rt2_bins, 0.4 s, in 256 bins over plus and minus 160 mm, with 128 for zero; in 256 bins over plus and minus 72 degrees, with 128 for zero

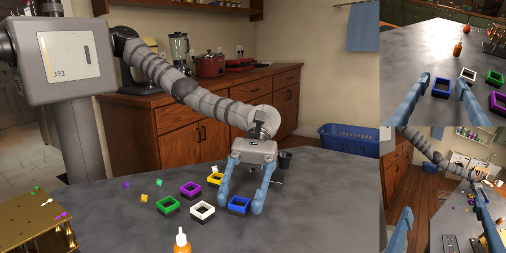R 358 -302 218, 14 95 -29, 90 0 44, 124. L 765 39 24, 33 -87 -36, -93 -36 0, 53. Camera 1026 -309 318, -71 63 -30, 68 73 -7

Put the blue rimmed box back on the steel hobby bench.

0 128 128 128 128 128 128 0 126 134 145 138 131 127 147
